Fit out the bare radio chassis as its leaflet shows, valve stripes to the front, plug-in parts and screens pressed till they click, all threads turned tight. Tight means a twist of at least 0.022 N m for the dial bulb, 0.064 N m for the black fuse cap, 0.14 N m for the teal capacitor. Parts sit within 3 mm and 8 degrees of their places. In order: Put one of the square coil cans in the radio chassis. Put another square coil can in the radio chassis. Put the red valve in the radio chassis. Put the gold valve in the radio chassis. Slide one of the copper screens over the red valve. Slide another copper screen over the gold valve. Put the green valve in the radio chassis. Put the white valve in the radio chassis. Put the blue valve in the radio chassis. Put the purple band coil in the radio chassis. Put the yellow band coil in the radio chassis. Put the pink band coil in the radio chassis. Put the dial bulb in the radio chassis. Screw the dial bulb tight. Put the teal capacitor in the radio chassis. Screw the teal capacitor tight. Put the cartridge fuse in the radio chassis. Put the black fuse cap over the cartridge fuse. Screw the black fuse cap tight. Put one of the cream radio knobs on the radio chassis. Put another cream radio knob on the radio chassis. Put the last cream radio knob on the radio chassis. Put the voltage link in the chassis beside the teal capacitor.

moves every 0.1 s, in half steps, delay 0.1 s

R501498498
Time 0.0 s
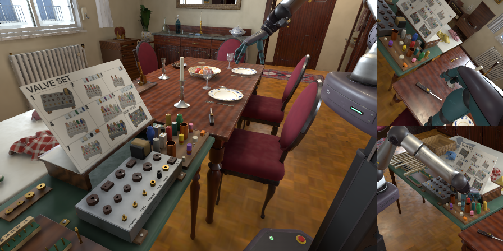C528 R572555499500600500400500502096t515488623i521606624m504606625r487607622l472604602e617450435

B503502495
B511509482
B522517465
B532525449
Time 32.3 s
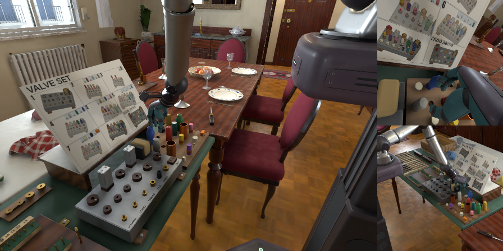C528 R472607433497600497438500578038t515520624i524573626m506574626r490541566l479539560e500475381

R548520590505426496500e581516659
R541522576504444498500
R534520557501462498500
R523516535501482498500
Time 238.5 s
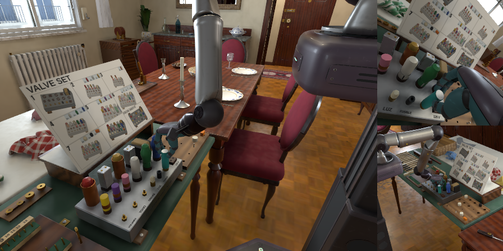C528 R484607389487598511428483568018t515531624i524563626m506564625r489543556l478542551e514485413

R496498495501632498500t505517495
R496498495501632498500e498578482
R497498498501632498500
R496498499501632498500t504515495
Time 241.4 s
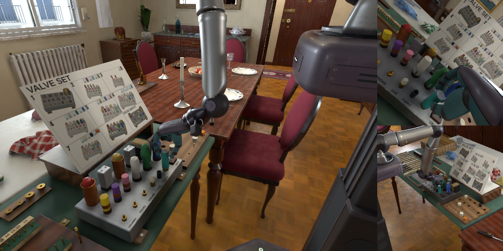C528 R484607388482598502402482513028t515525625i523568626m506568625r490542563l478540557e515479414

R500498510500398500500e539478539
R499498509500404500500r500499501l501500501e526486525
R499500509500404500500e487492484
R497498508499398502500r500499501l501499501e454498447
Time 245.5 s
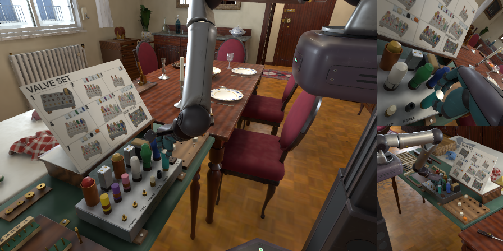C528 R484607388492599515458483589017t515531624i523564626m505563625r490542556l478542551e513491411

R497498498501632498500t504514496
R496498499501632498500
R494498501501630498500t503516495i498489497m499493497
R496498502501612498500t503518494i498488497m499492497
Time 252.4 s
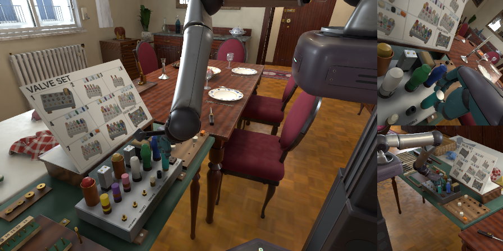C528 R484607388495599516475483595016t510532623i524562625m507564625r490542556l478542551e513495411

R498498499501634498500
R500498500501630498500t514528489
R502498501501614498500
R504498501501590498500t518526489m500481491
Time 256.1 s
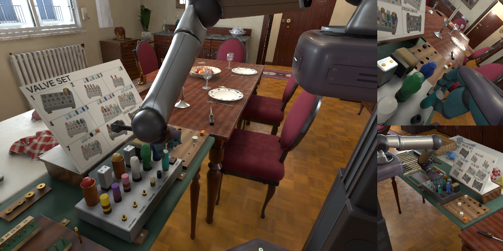C528 R484607388503598517517483597017t515532624i524563626m506564625r490540563l479539557e512502408

R500498500500534500500r500500497l500500498
R500498500500548500500r500500497l500500498
R502498501500554500500e505532496
R503498499500556500500r500501497l500501498
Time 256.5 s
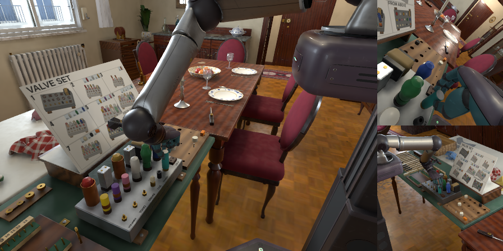C528 R483607389506598516535483592016t512532623i524562625m505564625r491540559l479539554e512504407

R503498499500556500500
R503498499500556500500t510528489l500501498
R504498498500552500500t512527490i497486495r499501499l500501499
R507498497500538500500t514526490i497488496
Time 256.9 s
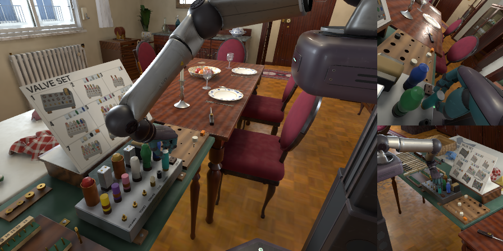C528 R483607389511598514561482577014t507533623i524560625m505565626r491541557l479541552e513508407

Rt515524491i497490496m500484493r499501499l500501499
R505498496t516521492i497490496m500486494r500502499
R505498496498504499500t516519493i497490496m500487494
Rt517518494i497490497m500488495
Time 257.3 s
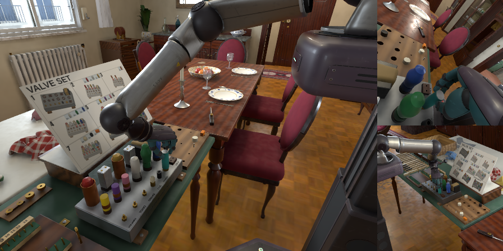C528 R483607389512598513570482569014t507533623i525560625m506564626r490543556l478542551e514510406

R504498498t517519494
Rt517521493i497488496m499487495
Rt508511498i498493498m499493498
Rt496501500i500499500m500499500
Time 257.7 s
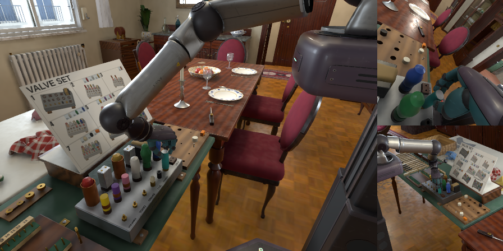C528 R483607389513598512570482569016t512532624i525562626m506564626r490543556l478542551e514510406

Rt496498500i500502500m500502500
Rt498497499i500504499m500504499
Rt501494499i500507499m500506499r500499502l500499501
Rt504495500i499506499m500504499r500497503l501498505
Rt505497501i498504500m500501500r500499505l500499504
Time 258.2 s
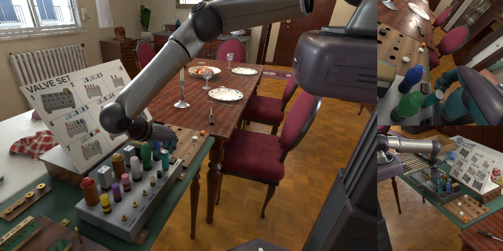C528 R484607388513598512571482568024t509528623i526566625m506569625r490543556l478541551e514510406

Rt504499501i498500500m500499500r500499503l501498504
R502490501r500500502l500499504
R502476501m500499500r500500502l501499504e493472503
R502470501t501500500r500500502e488466499
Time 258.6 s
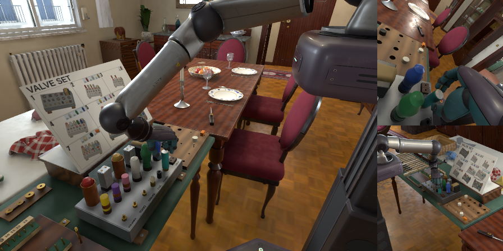C528 R483607388513598512571482568030t514525624i524569625m506569625r490541561l479539556e514510406

Rr500500502e491470499
Rr500500502
Rr500500502
Rr500500502
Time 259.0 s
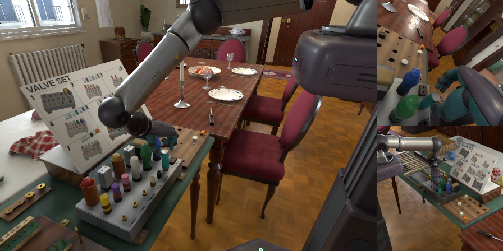C528 R483603389513598512571482568029t515525624i523569625m506569625r490541564l479539559e513506407

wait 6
Rt500499500i500502501
R504498501t500491502i499511503m499491494
Rt500478502i496523502m499478477
Rt500470499i495529498m500478462
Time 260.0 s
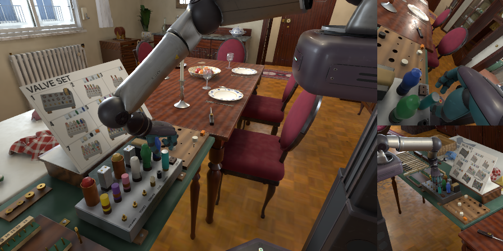C528 R483603388513598512571482568036t515519626i523577628m505562621r490541565l479539559e513505407

Rt500473497i494524496m502488463
Ri495513497m501498477
R502500501m500499489
Rm500499494
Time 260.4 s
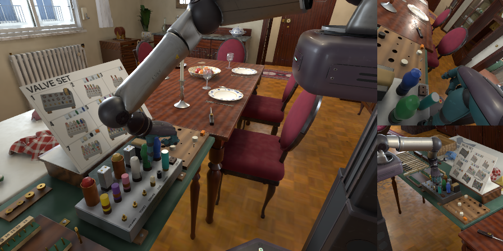C528 R484603389513598512571482568071t515489623i516605624m506545578r490541565l479539559e513505407

Rm500499497
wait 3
R503496502t501502501i500499501
R508480510500496500500t501516501i500488501
R513464523498486499500t500516501
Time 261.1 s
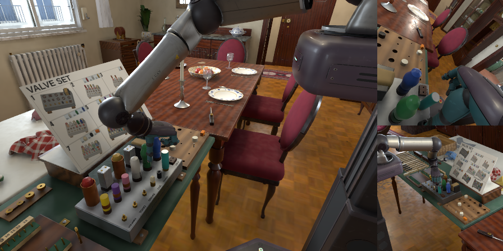C528 R484604389513598512571482568070t515488623i515603624m506544574r490541565l479539559e513505407

R524466543494464498500t500512500i500488500
R533482561489440495500i500489500
R540502573487422491500t500504499i500488500
R541514576486414488500t500511500i500488500
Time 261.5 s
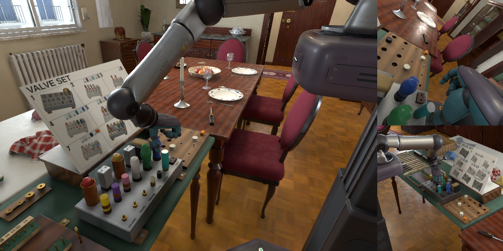C528 R486599394512599511558484579046t515504625i515586625m506544574r490541565l479539559e516499413

R541522576487412487500t500512500i500488500e543456554
R540524573487412487500t500510500i500488500
R542526574490412486500t500509500i500487500
R542526574493412486500t500509500i500494500
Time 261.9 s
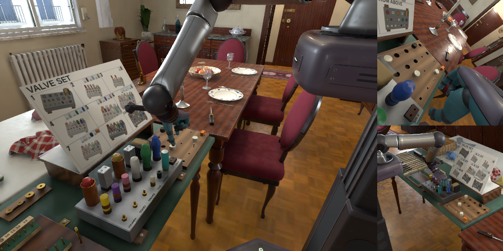C528 R492602407514599510512488599026t515516625i515571626m506544574r490541565l479539559e522491422

R541528571497412483500t500510500i500494500
R541526571498412482500t500511500e534460528
R541526571500412483500t500506498i501490497m500500499e534468525
R541528571501412484500t500504500i500499500m499500500e539474529
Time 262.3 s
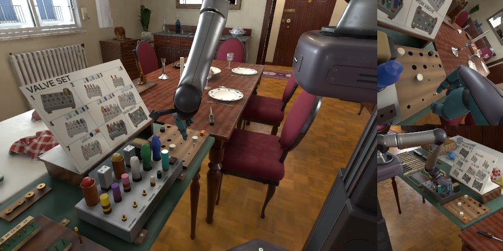C528 R499607419517597515462493592010t515528625i515562626m506544574r490541565l479539559e528484427

R541532571504414483500t500502500m500500501e537482527
R541540569506416485500m500500501
R538554562506426487500
R535568552506440492500
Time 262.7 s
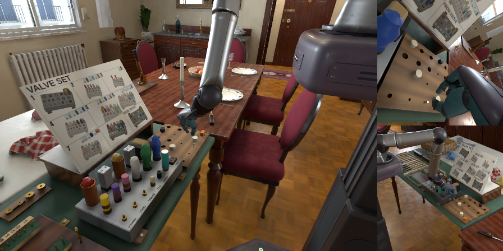C528 R505612432517595525422497563005t515532624i516561626m506543575r490541565l479539559e534480431

R525574538503462495500
R516568523502480497500
R508548510e511546505
Re509530504
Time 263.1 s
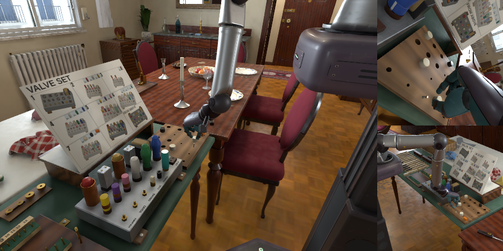C528 R509624439514594531408500539005t515532624i516561626m506544575r490541565l479539559e537488434

hold
hold
hold
hold
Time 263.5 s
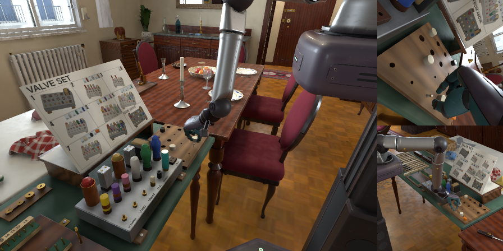C528 R510627440513594532408500538005t515532624i516561626m506544575r490541565l479539559e539492435

hold
R499498497
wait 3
R501510498
R501520498
R501528498
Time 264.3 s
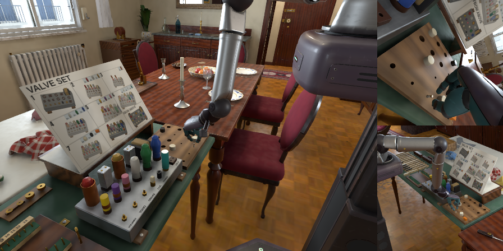C528 R509627440513594532408500538005t515532624i516561626m506544575r490541565l479539559e539492434

R500526500
hold
R501508498
hold
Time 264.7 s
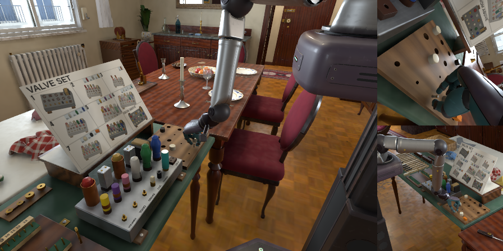C528 R509632440513594532408500538005t515532624i516561626m506544575r490541565l479539559e538496434

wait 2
Rt500505500i501494500
hold
Rt500505500i501493499
Rt500505500i501494499
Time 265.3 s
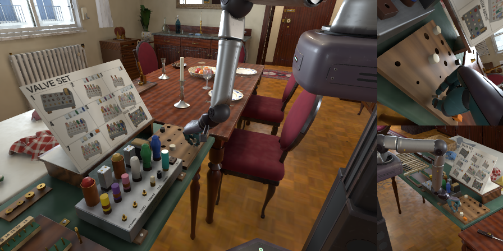C528 R509632440513594532408500538000t515536624i516557626m506543575r490541565l479539559e538496434

Rt500502499i500496499m500500499
Rt500502499m500500498r500500499l500501499
R501496498m500500497r500500498l500501498
R501484498t500503499m500500497
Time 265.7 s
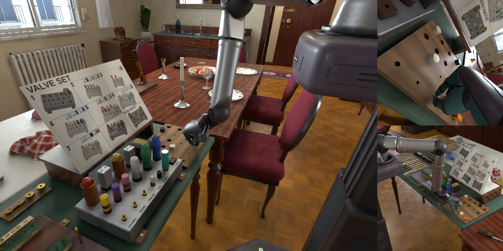C528 R509632440513594532408500538000t515536625i516555626m506544574r490541565l479539559e538496434

R501468498r500500498
R499442494
R496422488
R484406467
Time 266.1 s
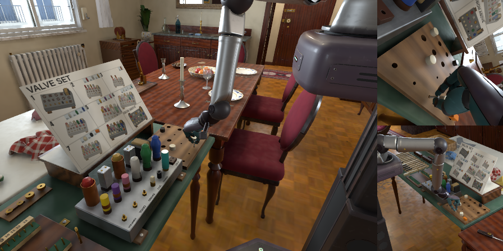C528 R509628439513594532408500538000t515536624i516555626m506544571r490541563l479540557e538492434

R473400443e473412479
R461408415
R454418401500500500500
R448434388
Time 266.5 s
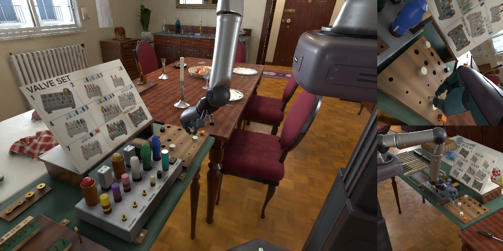C528 R505612432513594532408500538000t515537624i516554626m506544571r490541563l479540557e534478431

R444446383e435466439
R444452380e439476440
R442454379
R442456379
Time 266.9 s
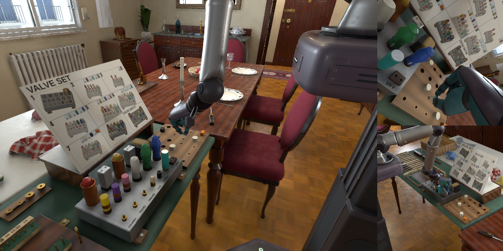C528 R496602413513594532408500538000t515537624i516554626m506544571r490541563l479540557e524471422

R443460377
R443476377e442502425
R444498383e444522429
R455538402e449560436
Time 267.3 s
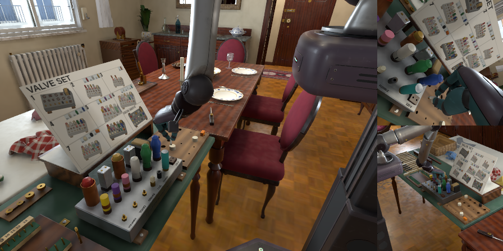C528 R486596393513594532408500538000t515537624i516554626m506544571r490541563l479540557e514468410

R468570430e457582446
R484580460e472586467
R493568481e485568483
R501542496e492542487
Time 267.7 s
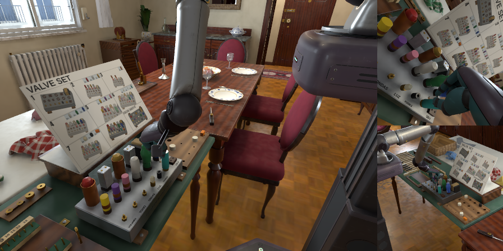C528 R480604379514594532408500539000t515537624i516554626m506544571r490541563l479540557e507479400

R503520499e498522496
Re497508501
hold
hold
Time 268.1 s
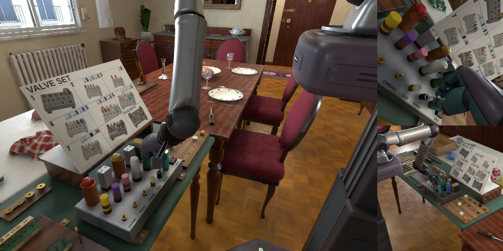C528 R480610378513594532408500539000t515537624i516554626m506544571r490541563l479540557e506485399

hold
hold
R503500502
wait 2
R503502502504500508500
R503506502508500513500
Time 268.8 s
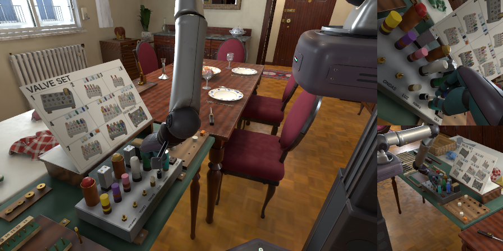C528 R480610379513594532408500538000t515537624i516554626m506544571r490541563l479540557e506485399

R503508499508500513500
R503506499
R503508499502500504500
R503508502
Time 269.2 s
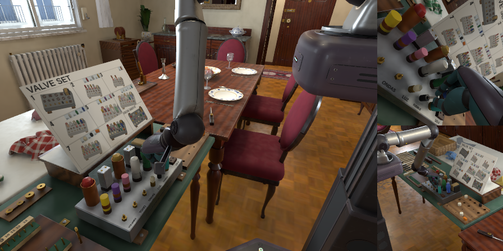C528 R480611379508593535408493538000t515537624i516554626m506544571r490541563l479540557e505488397

R502512501
R502516501
R502520501
R503522499
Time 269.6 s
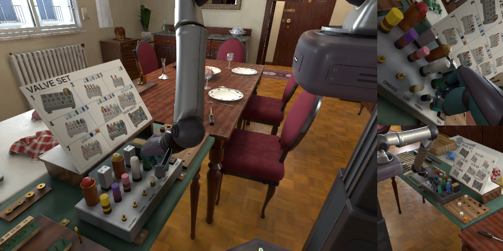C528 R479613379507593535408492538000t515537624i516554626m506544571r490541563l479540557e505490397

R502518501
R502514501t501503499m500500499l500500499
hold
hold
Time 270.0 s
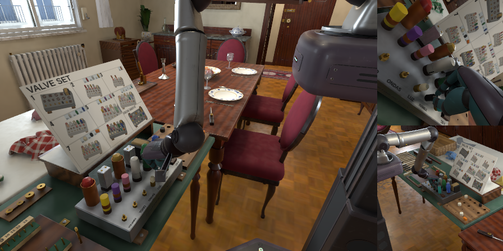C528 R479616379507593535408492538000t515537624i516554626m506544571r490541563l479540557e505493396

hold
Rt501502499i500498499
Rt500501500i500499500
Rt500499500i500501500
Rt500497500i500503500
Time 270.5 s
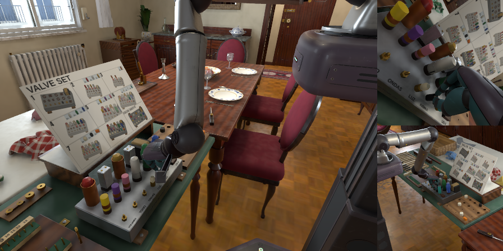C528 R479617379507593535408492538000t515536624i516555626m506544570r490541562l478540556e505493396

Rt500495500i499505500
Rt500484500i499517499m500500502r500500502l500500502
Rt500488500i499514499
Rt500494500m500500502r500500502
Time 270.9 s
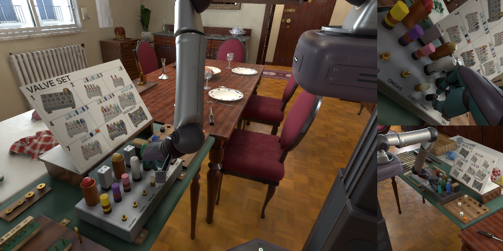C528 R479617379507593535408493538008t515529624i515562626m506544571r490541563l478540557e505493396

Ri500502500m500500502r500500502l500500501
Rm500500502
R503496499
R503476499l501500501
R502450501
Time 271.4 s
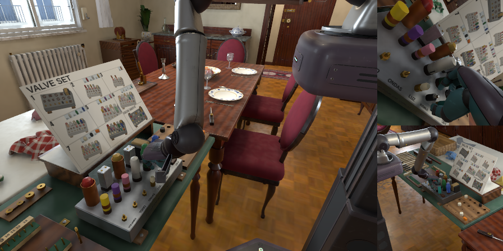C528 R479617379507593535408492538019t515523624i515571625m506543574r490541566l478540559e505493396

R501416506
R502392516500498500500e515402527
R500388543502492501500e530390545
R498402574504482501500e544392556
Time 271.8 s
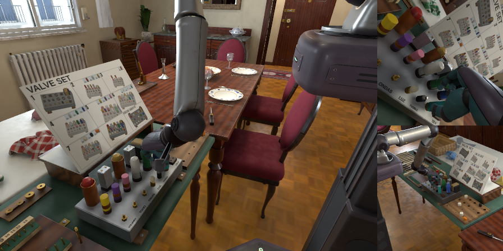C528 R479606379507593535408492538019t515523624i515571625m506543574r490541566l479539560e505483398

R495434608506470502500
R494468626508462503500
R495496636508458503500
R495512639508456503500e564490577
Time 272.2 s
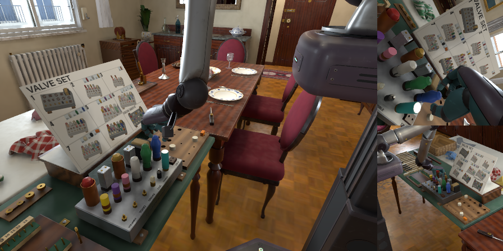C528 R478593394501592539404490525019t515523624i515571625m506543574r490541566l479539560e513468407

R496518642508456503500e570504581
R496522642508456506500e580516588
R496522642507454507500
R496522642507454507500
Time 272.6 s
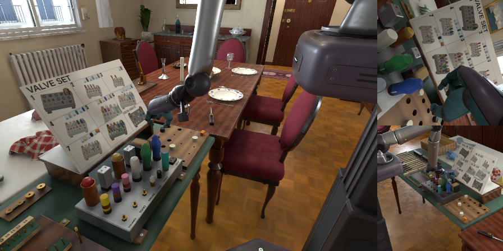C528 R476595417489590542401488500019t515523624i515571625m506543574r490541566l479539560e524467420

R496522642507454507500
R496524642507456507500
R497526640506456509500e582562558
R498532639504458508500e553568536
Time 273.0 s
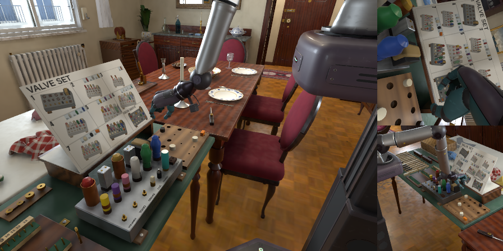C528 R473599440475588541405485473019t515523624i515571625m506543574r490541566l479539560e539473434

R496548630504460508500e514588515
R497568619504462505500
R499592591502472504500
R499606562502482501500
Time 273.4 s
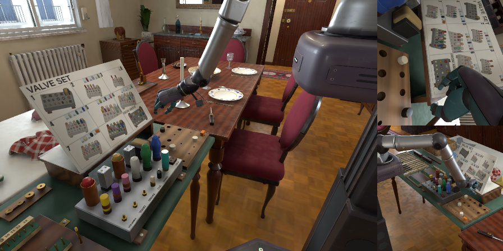C528 R472605461463585537413482455019t515523624i515571625m506543574r490541566l479539560e544486438

R499604531
R499586512
R499556502
hold
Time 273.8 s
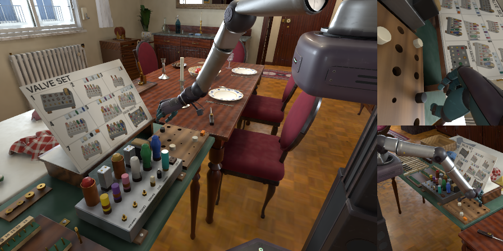C528 R472623471459585533418482446019t515523624i515571625m506543574r490541566l479539560e542509433

hold
R501500498
hold
hold
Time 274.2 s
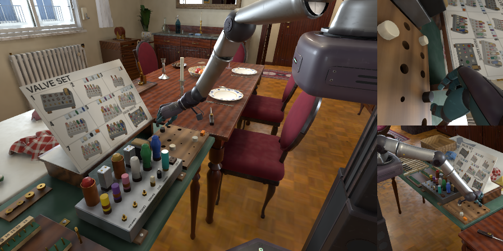C528 R471627471459585534418482446019t515523624i515571625m506543574r490541566l479539560e542513432

hold
hold
R501498496
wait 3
R501496498
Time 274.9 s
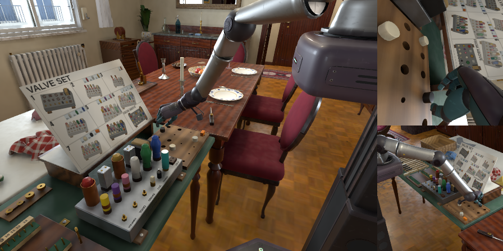C528 R471627471459585534418482446019t515523624i515571625m506543574r490541566l479539560e542513432

hold
hold
R501506498
R501514498
R501516498
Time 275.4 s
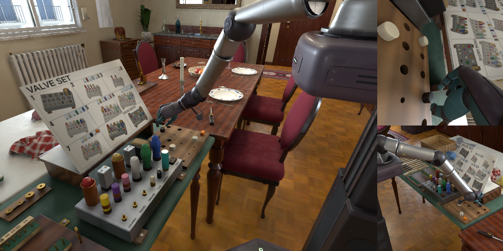C528 R471627471459585534418482446019t515523624i515571625m506543574r490541566l479539560e542513432

hold
hold
hold
hold
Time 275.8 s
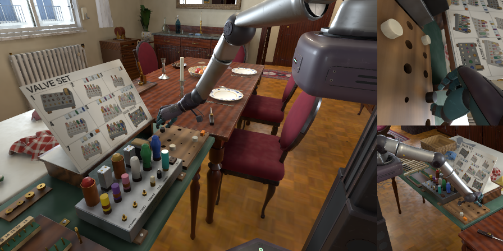C528 R471629471459585534418482446019t515523624i515571625m506543574r490541566l479539560e542516431

R501504498500510500500
R499510497500522500500
R501514496500528500500e514500507
R501514496500528500500
R502510497500520500500
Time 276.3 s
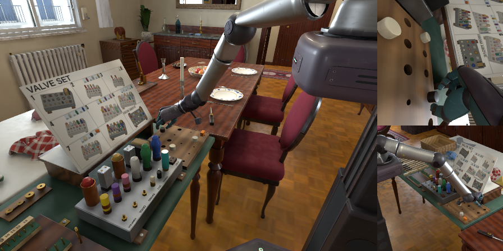C528 R471631471462585537413482453019t515523624i515571625m506543574r490541566l479539560e543516431

hold
hold
hold
Rt501499500
